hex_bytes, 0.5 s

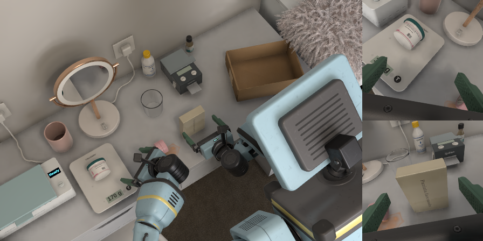R 16 1486 749, -50 35 79, 84 0 54, 110. L -204 1474 607, -66 67 34, 46 0 89, 110. Camera 1606, -3 89 46, 100 3 0

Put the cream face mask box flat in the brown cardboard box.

767805A557E580080A000800802800800800800000
